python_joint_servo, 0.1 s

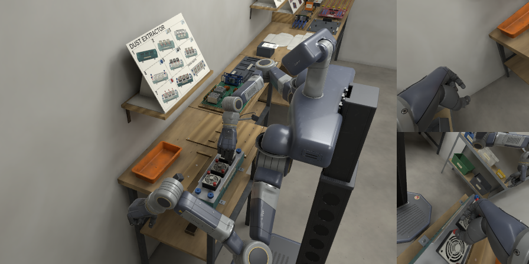R joints 39 86 -100 115 103 -52 -37, 307 -15 102, 0 -1 -100, -26 97 -1, 15, tips 14 24 124, 16 66 125, 7 44 72, -10 41 63, -21 39 58. L joints 93 59 -61 101 65 -84 -7, 417 464 153, -1 0 -100, -100 1 1, 11, tips 15 -29 125, 15 -65 126, 7 -44 74, -10 -40 66, -21 -39 60. Torso joints 552. Base. Camera -69 1030 1064, 36 -72 -59, -89 -45 -1
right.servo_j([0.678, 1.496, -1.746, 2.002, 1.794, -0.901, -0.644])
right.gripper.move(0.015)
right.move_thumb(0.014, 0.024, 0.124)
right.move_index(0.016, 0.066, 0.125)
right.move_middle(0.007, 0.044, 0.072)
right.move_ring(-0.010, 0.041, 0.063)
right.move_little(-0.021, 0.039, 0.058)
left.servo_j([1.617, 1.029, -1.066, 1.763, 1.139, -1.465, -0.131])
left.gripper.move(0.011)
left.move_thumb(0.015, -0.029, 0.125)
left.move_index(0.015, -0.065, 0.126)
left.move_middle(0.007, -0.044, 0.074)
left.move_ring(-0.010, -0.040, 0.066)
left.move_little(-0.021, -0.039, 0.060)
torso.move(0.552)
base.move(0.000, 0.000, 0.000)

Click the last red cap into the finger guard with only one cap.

right.servo_j([0.688, 1.490, -1.734, 2.002, 1.808, -0.910, -0.658])
right.gripper.move(0.009)
right.move_thumb(0.015, 0.031, 0.124)
right.move_index(0.015, 0.065, 0.126)
right.move_middle(0.007, 0.044, 0.074)
right.move_ring(-0.010, 0.041, 0.065)
right.move_little(-0.021, 0.039, 0.059)
left.servo_j([1.615, 1.033, -1.063, 1.763, 1.142, -1.467, -0.129])
left.gripper.move(0.010)
left.move_thumb(0.016, -0.029, 0.124)
torso.move(0.551)
